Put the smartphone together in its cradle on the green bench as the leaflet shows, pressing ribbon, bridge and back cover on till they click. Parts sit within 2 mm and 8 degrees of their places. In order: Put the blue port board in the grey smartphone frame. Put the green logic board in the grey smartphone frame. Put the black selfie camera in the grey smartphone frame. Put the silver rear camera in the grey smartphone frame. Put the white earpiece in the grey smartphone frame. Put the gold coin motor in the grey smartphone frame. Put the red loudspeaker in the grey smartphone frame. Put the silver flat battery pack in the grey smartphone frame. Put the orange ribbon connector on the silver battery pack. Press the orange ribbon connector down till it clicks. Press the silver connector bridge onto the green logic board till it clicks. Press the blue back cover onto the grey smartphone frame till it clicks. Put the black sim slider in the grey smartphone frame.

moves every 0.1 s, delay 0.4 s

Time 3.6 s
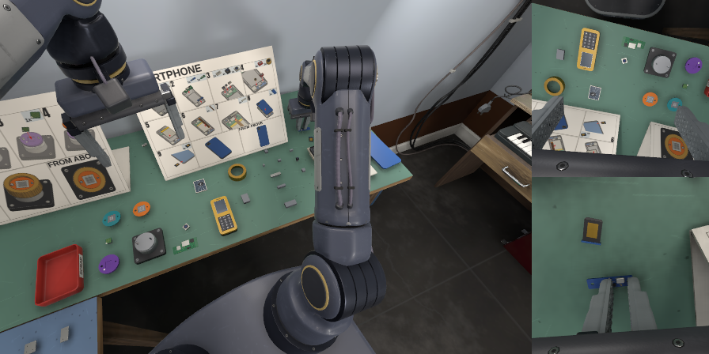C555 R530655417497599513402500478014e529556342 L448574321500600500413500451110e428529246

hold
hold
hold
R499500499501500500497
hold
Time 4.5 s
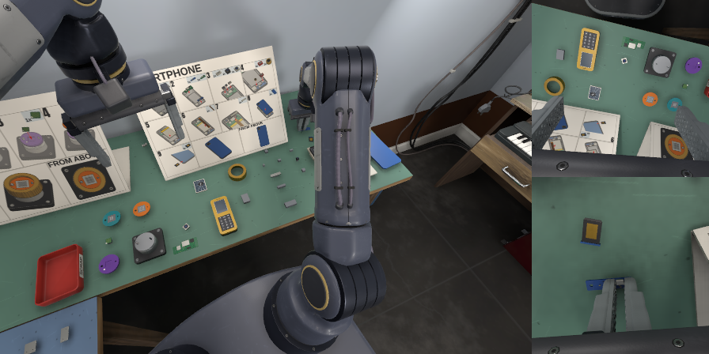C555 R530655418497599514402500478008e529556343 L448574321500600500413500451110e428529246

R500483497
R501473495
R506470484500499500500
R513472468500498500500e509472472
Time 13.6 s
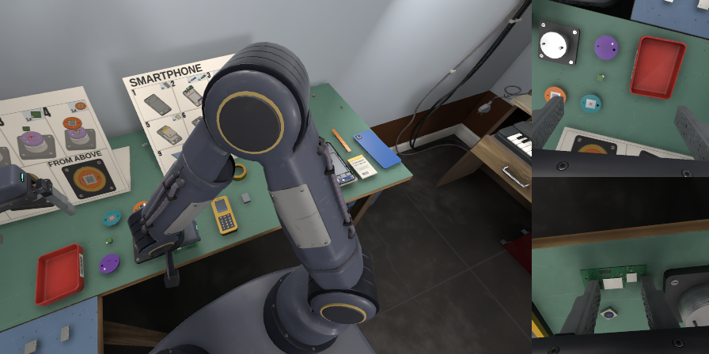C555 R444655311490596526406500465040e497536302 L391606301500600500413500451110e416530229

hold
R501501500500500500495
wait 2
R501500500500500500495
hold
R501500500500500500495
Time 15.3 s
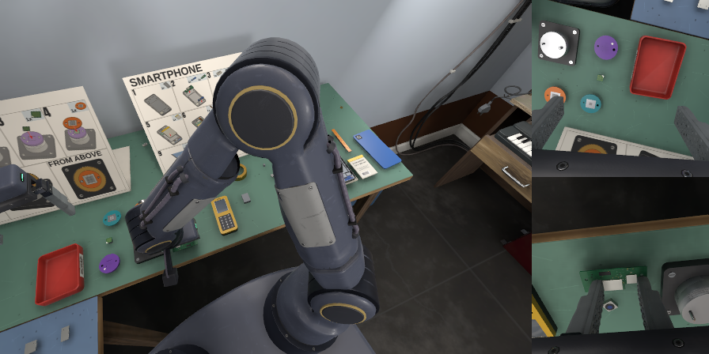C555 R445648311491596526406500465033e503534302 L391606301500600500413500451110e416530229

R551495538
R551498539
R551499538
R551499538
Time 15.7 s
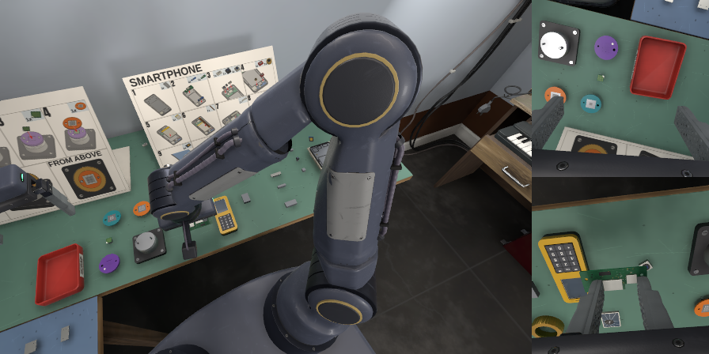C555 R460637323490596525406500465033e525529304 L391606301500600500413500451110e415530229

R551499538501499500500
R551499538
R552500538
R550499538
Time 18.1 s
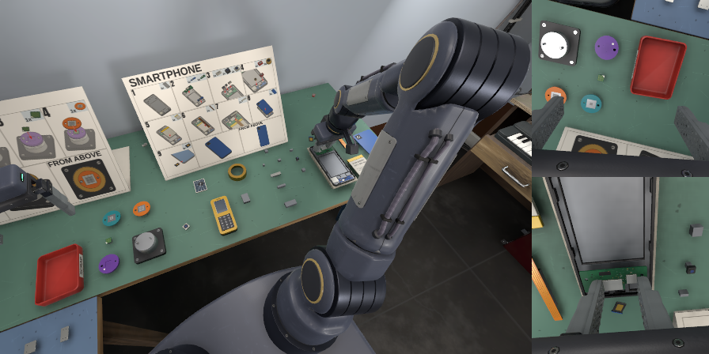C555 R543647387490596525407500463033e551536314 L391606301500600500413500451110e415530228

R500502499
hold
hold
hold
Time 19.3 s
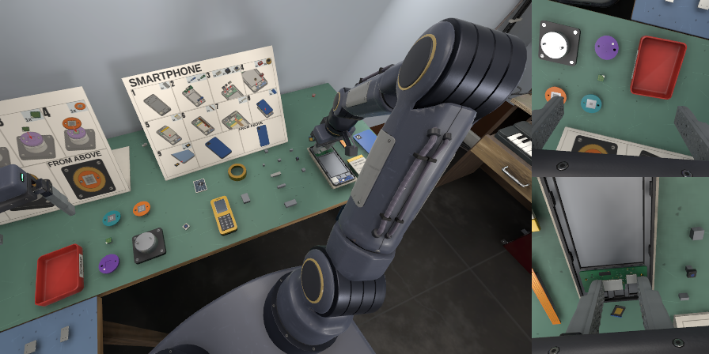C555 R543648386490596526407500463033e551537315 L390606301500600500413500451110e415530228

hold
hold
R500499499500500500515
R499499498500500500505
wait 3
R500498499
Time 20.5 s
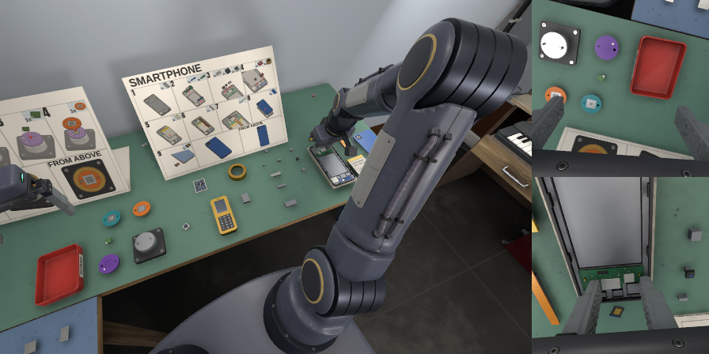C555 R543648386490596525407500463038e551537315 L391606301500600500413500451110e415530228

R470491488489499495500
R463496485484500493500
R465500486483500493500
R473504488487500495500
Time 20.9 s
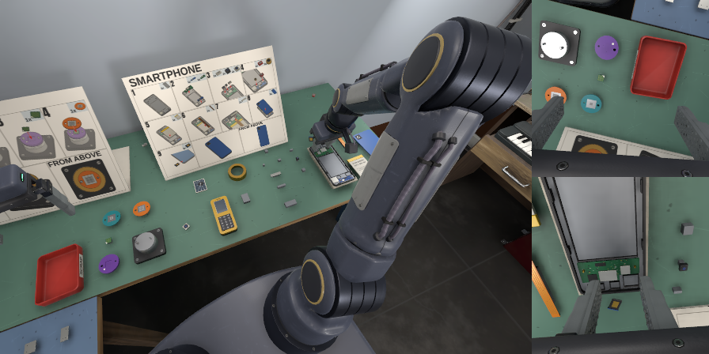C555 R542644385490596525407500463038e551536313 L391606301500600500413500451110e415530229

R484507493494500498500
R494505497
R498502499500500500500
R499500499
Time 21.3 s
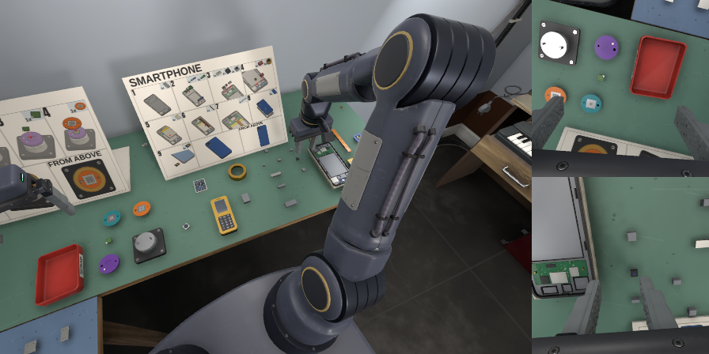C555 R526643379500600502407500463038e542537318 L391606301500600500413500451110e415530228

hold
R500499499500500500479
R501503500
R502510500
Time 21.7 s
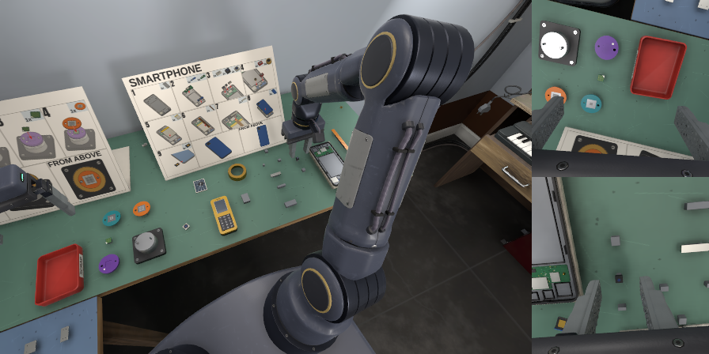C555 R524645379500600500407500463038e541537320 L391606301500600500413500451110e415530228

R502514500
R501515500
R501512499
R500509499
R500505499
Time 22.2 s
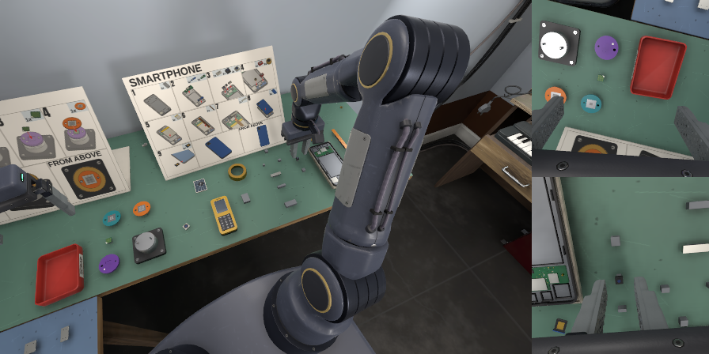C555 R524647379500600500407500463019e540538321 L391606301500600500413500451110e415530228

hold
hold
R500499499500501500491
hold
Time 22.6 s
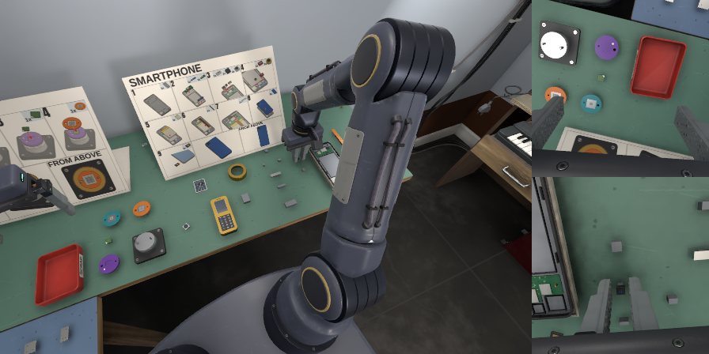C555 R525653379500600500407500463017e539540325 L391606301500600500413500451110e415530228

hold
hold
hold
hold
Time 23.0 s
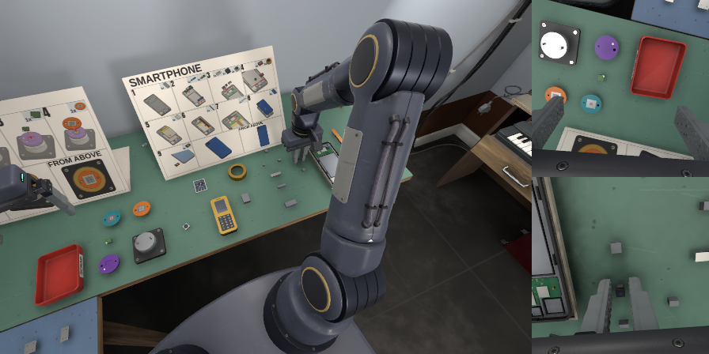C555 R525653379500600500407500463017e539540325 L391606301500600500413500451110e415530228

hold
R501496499
R501491499
R504484501
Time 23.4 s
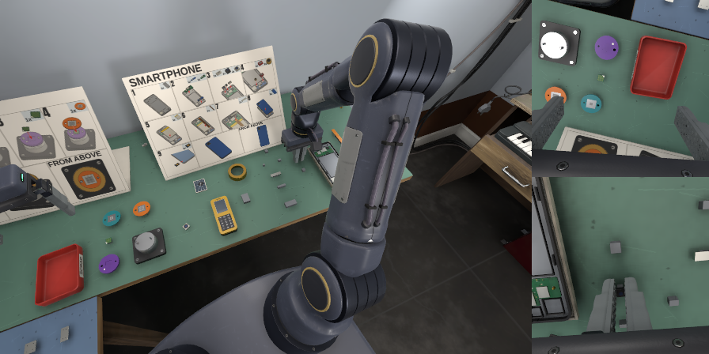C555 R525653379500600500407500464008e539540325 L391606301500600500413500451110e415530228

R509477504
R521478510
R535486516
R540497518
R533504515
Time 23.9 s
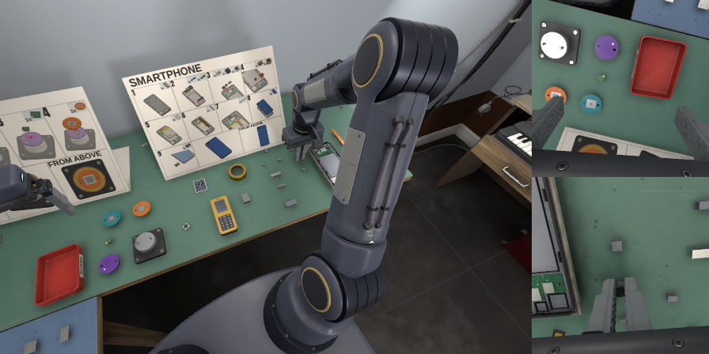C555 R525650379500600500407500464008e540539323 L391606301500600500413500451110e415530228

R520507509
R509508504
R502506500
R500502499
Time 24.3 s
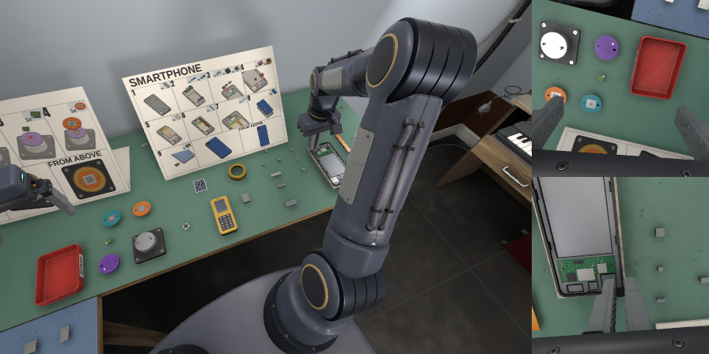C555 R539644386500600500407500464008e545540323 L391606301500600500413500451110e415530228

hold
hold
hold
R500500499500499501500
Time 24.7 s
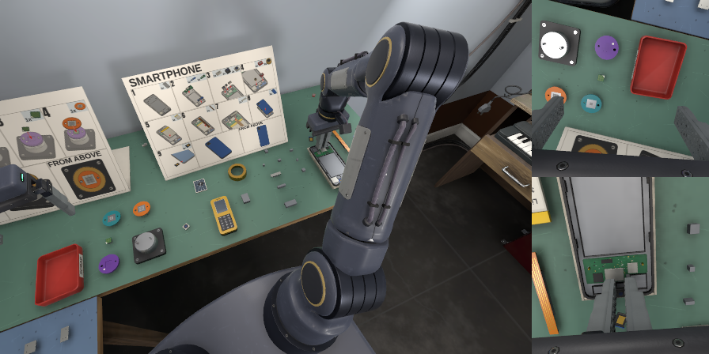C555 R543647388500600500407500464008e545542325 L391606301500600500413500451110e415530228

R500501499
R500502499
R500502499
R500502499
hold
R500500499
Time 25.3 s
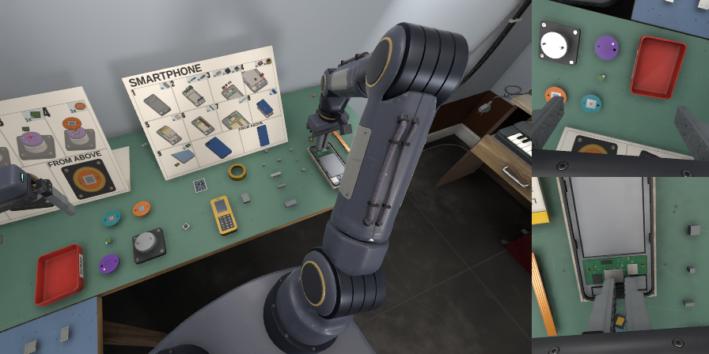C555 R543648388499600500407499463008e545542326 L391606301500600500413500451110e415530228

R500500499
hold
hold
R500499499500500500505
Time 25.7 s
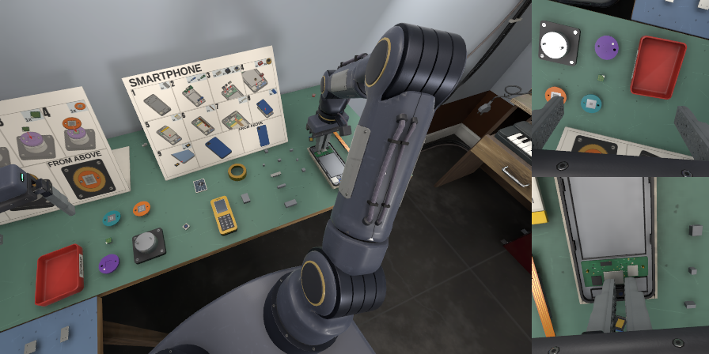C555 R543649388499600500407499463008e545542326 L391606301500600500413500451110e415530228

hold
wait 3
R500495499
R500490499
R499484499
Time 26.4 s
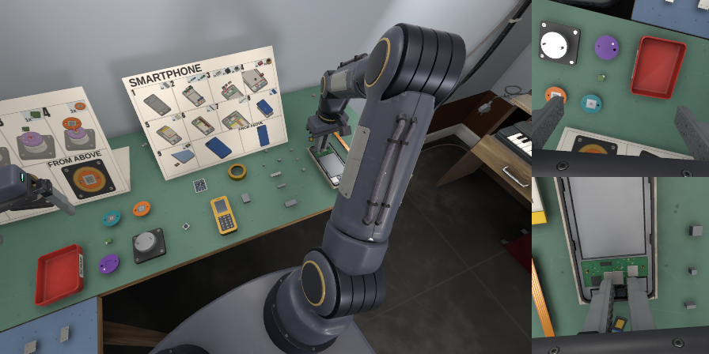C555 R543649388499600500407499463013e545542326 L391606301500600500413500451110e415530228

R496481496
R484478488500497500500
R469480478500494500500
R459487470500493500500
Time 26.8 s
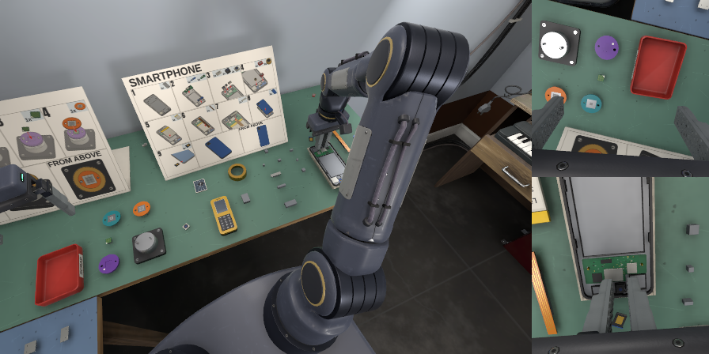C555 R543646388499600500407499463013e545542325 L391606301500600500413500451110e415530228

R453493466500493500500
R450497465500493500500
R451498465500493500500
R450499464500492500500
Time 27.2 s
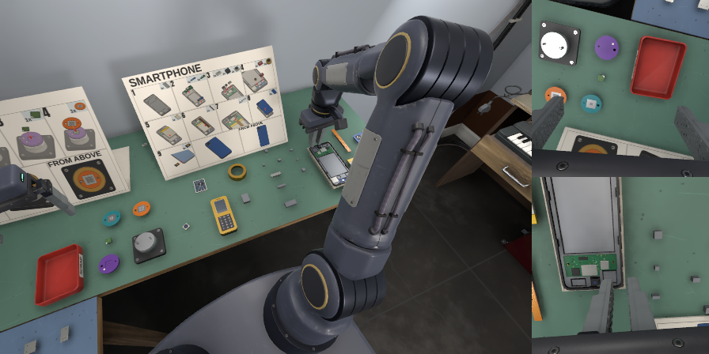C555 R534638382499600500409500458013e545537319 L391606301500600500413500451110e415530228

R450499465500493500500
R450500465499493500500
R452500465499493500500
R452499465500493501500
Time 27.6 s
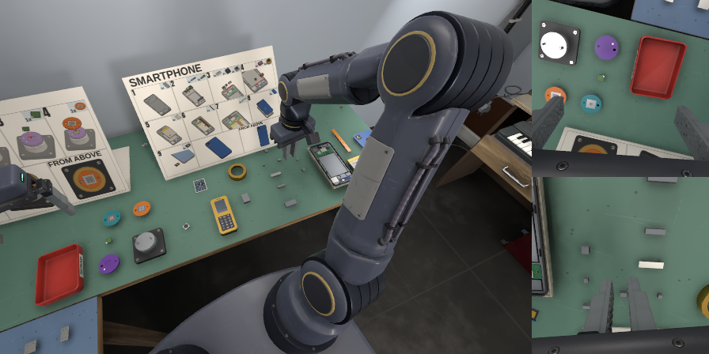C555 R511637366500600500415500447013e543533311 L391606301500600500413500451110e415530229

R451499465500493501500
R451499465500493500500
R450500464500493500500
R451500465500493501500
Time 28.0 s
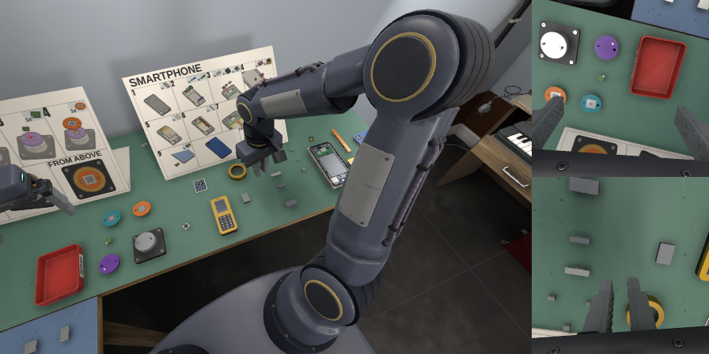C555 R490637351500600500421500439013e537532310 L391606301500600500413500451110e415530229

R451500465499493501500
R452503466499493500500
R454507467500493500500
R463514473500493501500
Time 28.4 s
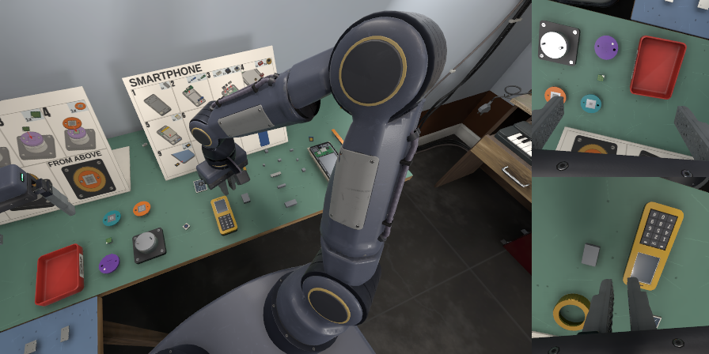C555 R468637337500600501428501431013e526532311 L391606301500600500413500451110e416530229

R473520480500493501500
R488519490
R497514497
R501507500
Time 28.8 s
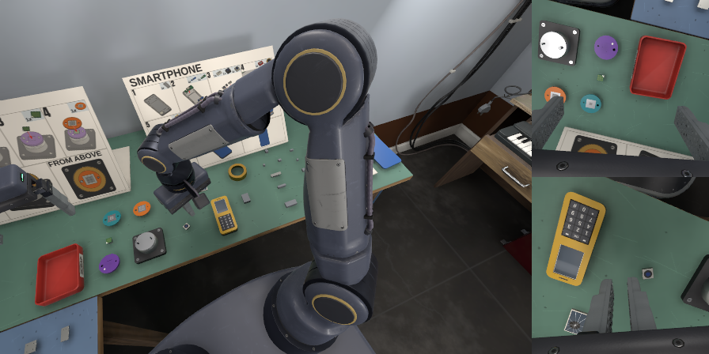C555 R449641324501600500435501424013e511535311 L391606301500600500413500451110e416530229

hold
R501500500
hold
hold
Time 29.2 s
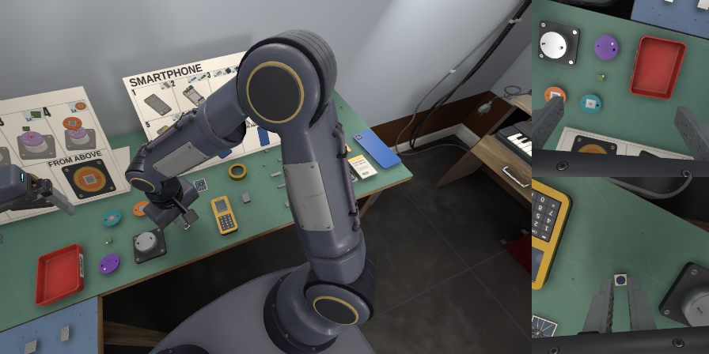C555 R446647321500600500438500422013e505537312 L391606301500600500413500451110e416530229

hold
R501499500
R502499500
hold
R501500500
hold
R501500500500500500510
R501501499
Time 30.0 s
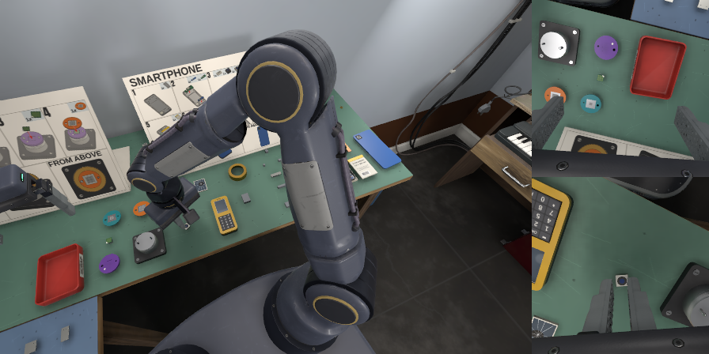C555 R446647321500600500438500422013e505537313 L391606301500600500413500451110e416530229

R501504499
R501506498
R502508498
R502510498
R501511498
R501509499
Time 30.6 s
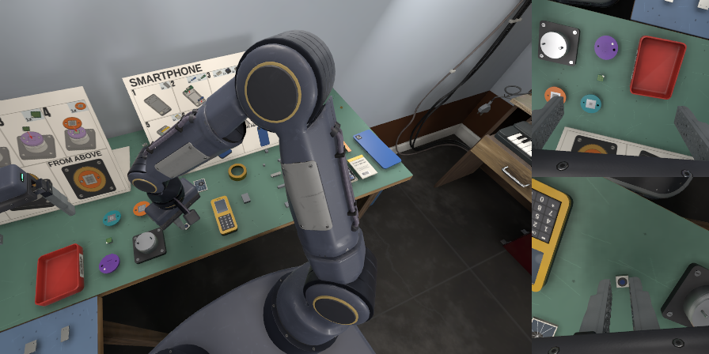C555 R446648321500600500438500422023e504538313 L391606301500600500413500451110e416530229

R501507499
R501505499
R501503500
R501502500
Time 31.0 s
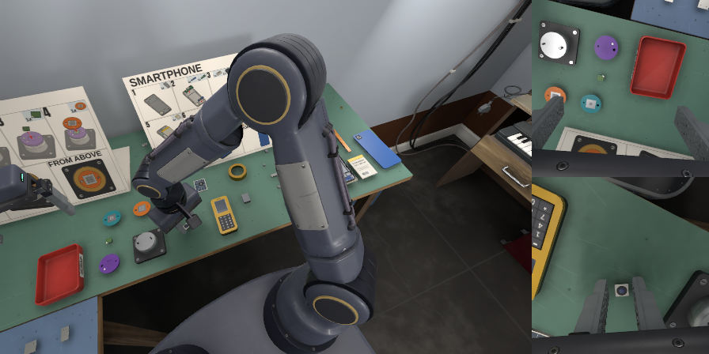C555 R446652321500600500438500422023e502539313 L391606301500600500413500451110e416530229

hold
hold
R500499499500500500488
hold
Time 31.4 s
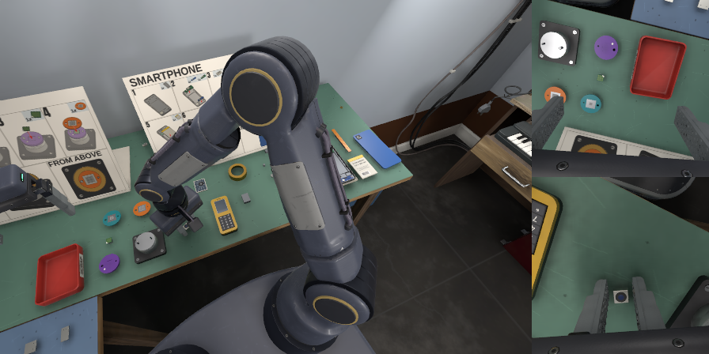C555 R446655321500600500438500422023e500540314 L391606301500600500413500451110e416530229

hold
hold
hold
hold
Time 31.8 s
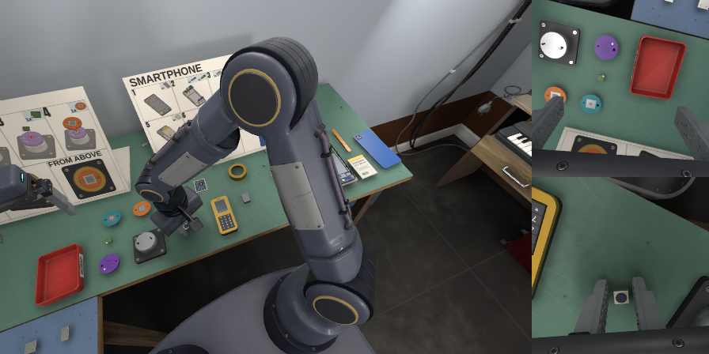C555 R446655321500600500438500422023e500540314 L391606301500600500413500451110e416530229

hold
R501496500500500501496
R502490500
R503480501
R505470502
R516466510500502500500
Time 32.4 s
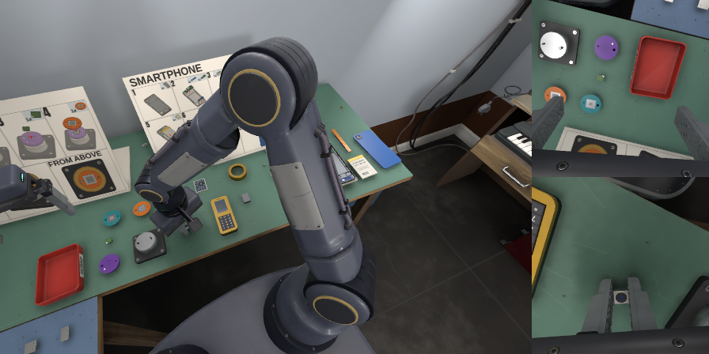C555 R446655321500600500438500422014e500540314 L391606301500600500413500451110e416530229

R533468522500505500500
R547477531500507499500
R553488535500508499500
R554496536500508500500
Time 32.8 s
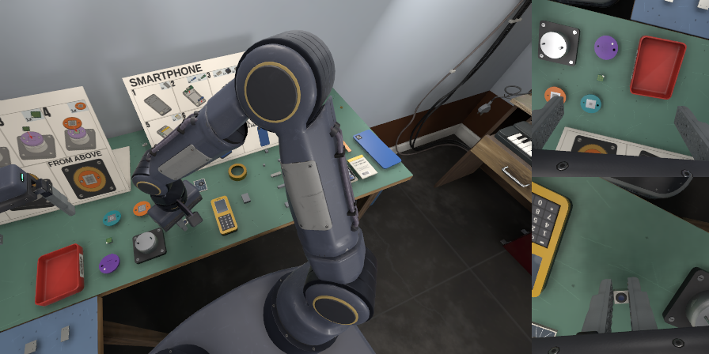C555 R447647321499600500438500422014e506537312 L391606301500600500413500451110e416530229

R554499536500508500500
R555499536500508499500
R554500535500508499500
R553500536500508500500
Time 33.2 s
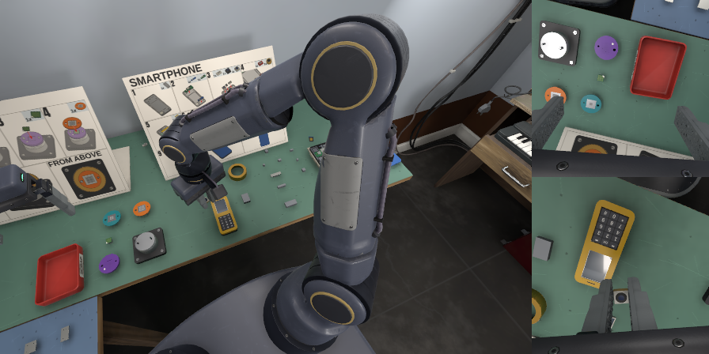C555 R464638333500600500431500428014e523532311 L391606301500600500413500451110e415530229

R554500537501508500500
R554499536501508499500
R553499536500507499500
R553500535500507500500
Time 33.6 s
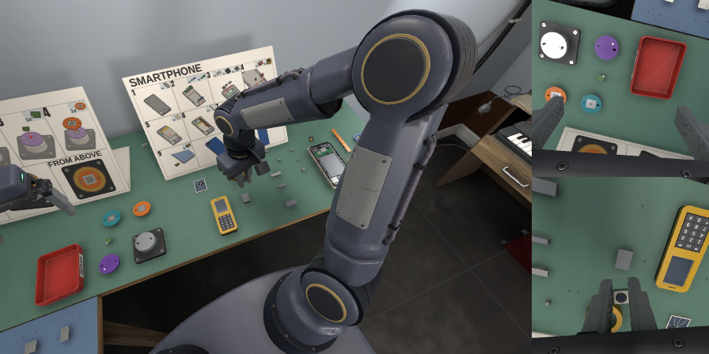C555 R487637348500600499423499436014e537532310 L391606301500600500413500451110e415530229

R555500536500508500500
R552502535501508499500
R550506534501508499500
R541513528501508500500
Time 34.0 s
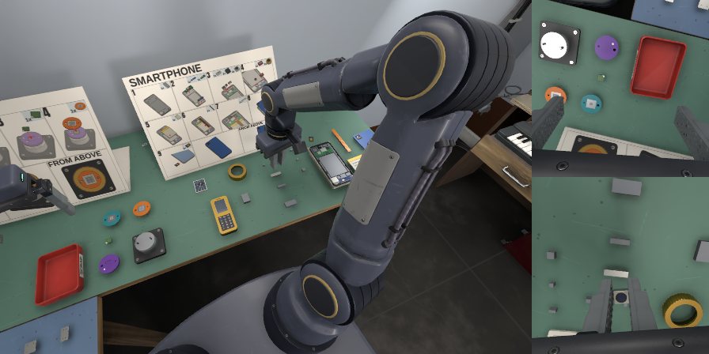C555 R512637366500600499416499446014e544533311 L391606301500600500413500451110e415530229

R529519519501508500500
R515520509500506500500
R506515503
R501508500
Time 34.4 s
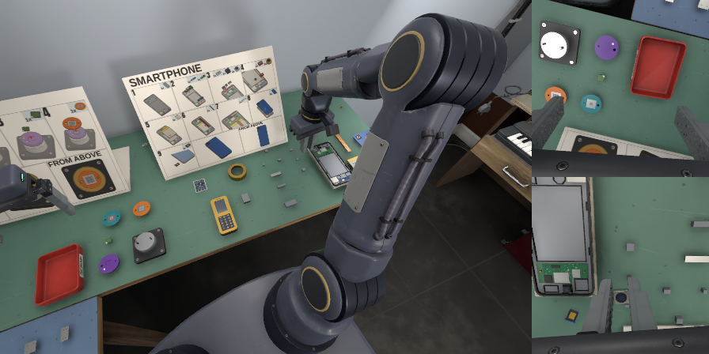C555 R534640381500600500410500457014e546537318 L391606301500600500413500451110e415530228

hold
hold
hold
hold
